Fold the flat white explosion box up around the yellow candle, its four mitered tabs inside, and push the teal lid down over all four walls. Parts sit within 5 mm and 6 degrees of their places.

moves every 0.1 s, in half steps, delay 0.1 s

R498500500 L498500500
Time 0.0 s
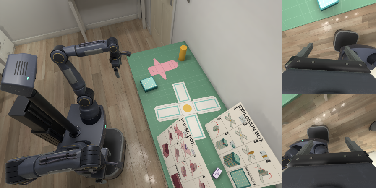C557 R446712285500600500493500400110e370672278 L446730449500600500494500400110e370672434

E490507
E467521
E442538
E430545
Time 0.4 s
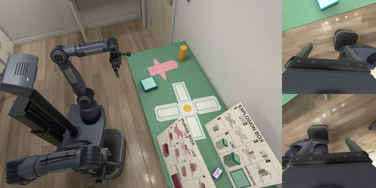C557 R446712285500600500493500400110e370672278 L446730449500600500494500400110e370672434

E442537
hold
hold
hold
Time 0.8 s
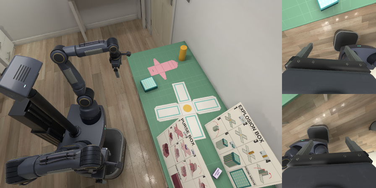C557 R446712285500600500493500400110e370672278 L446730449500600500494500400110e370672434

hold
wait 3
R498494500 L500494500
R498484500e500486500 L500484500e500486500
R500472500e500470500 L498472500e500470500
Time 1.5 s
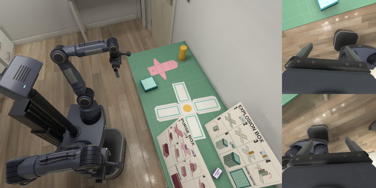C557 R446711285500600500493500400110e371671278 L446729449500600500494500400110e370671434

R500460500e500458500 L498460500e500458500
R498450500e502456500 L498448500e500456500
R498446500e502458500 L498446500e500458500
R498450500e502458500 L498452500e500458500
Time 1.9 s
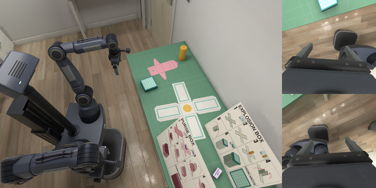C557 R446704285500600500493500400110e371664278 L446721449500600500494500400110e370664434

R498458500e500458500 L498458500e500458500
R498460500e498458500 L498460500e500458500
R498458498e498456500 L498458498e500456500
R498454498e500456500 L498454498e500456500
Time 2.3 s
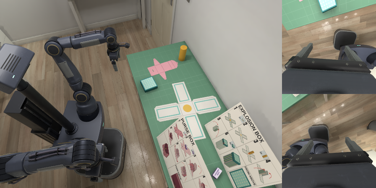C557 R446694285500600500493500400110e371655278 L446712449500600500494500400110e370655434

R498454500e500458500 L498454500e500458500
R500456500e502458500 L500454500e500458500
R500462500e500458500 L500460500e500458500
R498458500e500456500 L498460500e500456500
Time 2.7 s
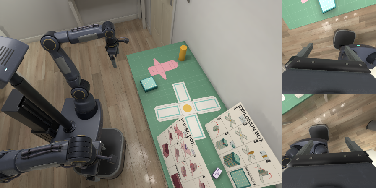C557 R446683285500600500493500400110e371644278 L446701449500600500494500400110e370644434

R498462500e498456500 L498464500e500456500
R498474500e496462500 L498474500e500462500
R498488500 L498486500
hold
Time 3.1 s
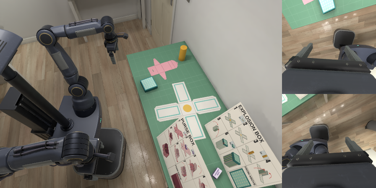C557 R446677285500600500493500400110e371637278 L446695449500600500494500400110e370637434

hold
hold
hold
hold
B504503502
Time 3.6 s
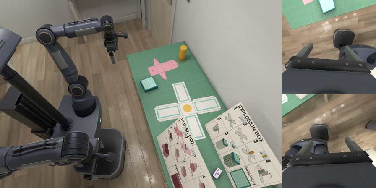C557 R446677285500600500493500400110e371636278 L446695449500600500494500400110e370637434

B513508507
B524515512
B532520517
B540525521
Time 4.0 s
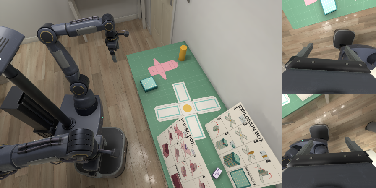C557 R455677291500600500496500400110e382636283 L451694454500600500496500400110e376637439

B547530525
B551534527
B555536529
B555536530
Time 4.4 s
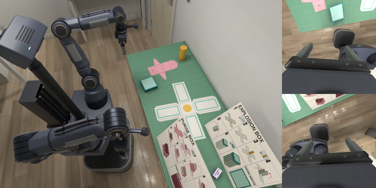C557 R481677310500600500504500400110e410636297 L465694473500600500504500400110e392637452

B555536530
B553534528
L498500500 B548531526
B543528523
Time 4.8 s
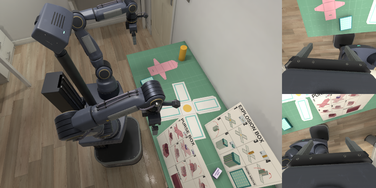C557 R506677331500600500511500401110e432636310 L477695492500600500511500401110e404637464

B535522518
B526516514
B516510509
B507504504
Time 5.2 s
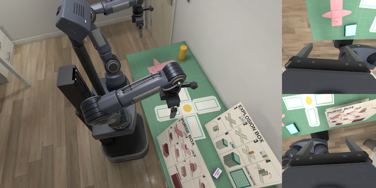C557 R523677348500600500517500401110e450636323 L485695508500600500517500401110e413637474

hold
hold
hold
hold
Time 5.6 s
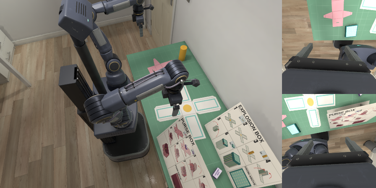C557 R524677350500600500517500402110e453636325 L485695509500600500518500402110e415637476

hold
hold
R498510502500500500460 L508506499500498498500
R497524506500500500460 L520514502501498494500
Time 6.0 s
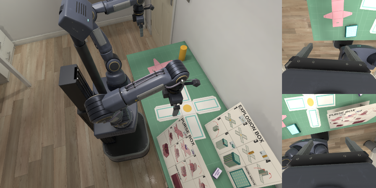C557 R524677350500600500517500402110e453636325 L486695509500600500518500402110e415637476

R496542511500500500460 L538524505503496492500
R495558515498500500500 L554532506504494489500
R494574519 L570544507505492485500
R494586523498500498460 L580550509506492481500
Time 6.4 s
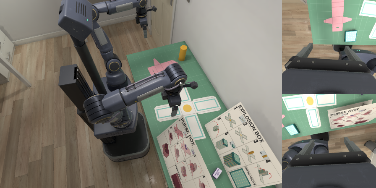C557 R524686352500600499517499402096e452637324 L493700510505600502521501402110e419636478

R493592527498500498460 L584552509508492479500
R493594527498500500460 L588554510508490479500
R493594525498500500461 L590554510508490479500
R496594524 L587554512508490479500
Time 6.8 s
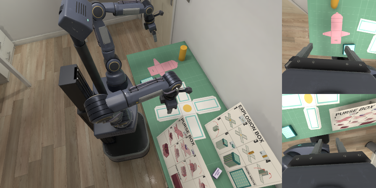C557 R523708358500600497517497402031e455636325 L514712512520598508528502404110e432636483

R496596524 L585552512506490479500
R496594522 L585552512506492479500
R498596520498498500500 L588554510508492479500
R499596518 L586552510508490479500
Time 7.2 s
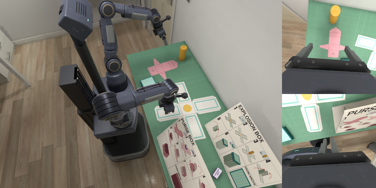C557 R522726363500600497517497402014e461636327 L530723514531594513534502406110e442637486

R499598516 L585552512508490479500
R499596516500500498500 L585552512508490479500
R499596516 L583554513508492479500
R499594514498500498500 L579554514505492483500
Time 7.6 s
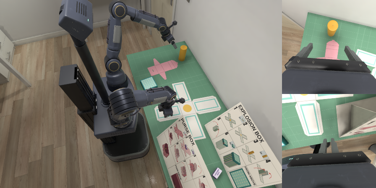C557 R523750367500600495518495402014e481638334 L551736516544587522542501409110e463643489

R500582512 L564550516505494487500
R498568510 L550546513504496491500
R497548506 L531534510503498494500
R497532504 L517522507
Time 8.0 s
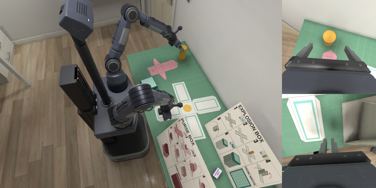C557 R523765370501600495518495402014e493642339 L563746519550583525545500411110e474648489

L508510503
hold
L498498500
R498500500
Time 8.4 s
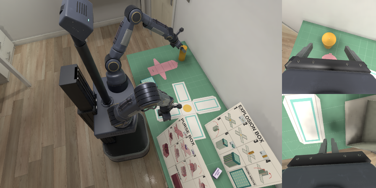C557 R523769370501600495518495402014e496643342 L566749520551582526545500411110e478650489

hold
hold
L498496498
hold
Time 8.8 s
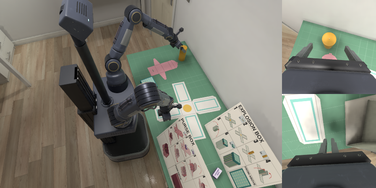C557 R523769370501600495518495402014e497644342 L566749520551582526545500411110e478650489

hold
L496498499
hold
L498498500
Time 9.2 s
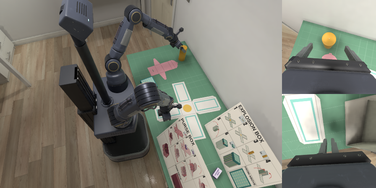C557 R523769370501600495518495402014e497644342 L566749520551582526545500411110e477650489

L502502500
L506508503
L511518506
L517530509
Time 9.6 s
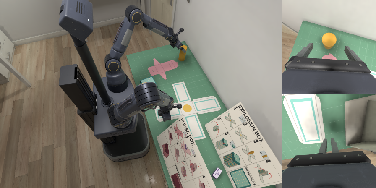C557 R523769370501600495518495402014e497644342 L567750521551582526545500411110e478651489

L524540513
L528546515
L528546515
L526544515
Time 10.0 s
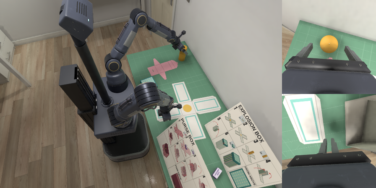C557 R523769370501600495518495402014e497644342 L573761524551582526545500411110e487660492

L520534512
L515524507
L508510503
L502502500
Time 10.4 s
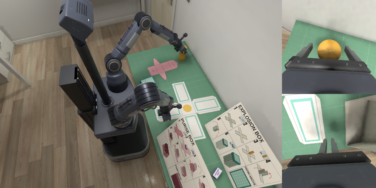C557 R523769370501600495518495402014e497644342 L577766526551582526545500411110e492665493

hold
hold
L498498500500500498460
L498498498500500500460
L498498498500500500460
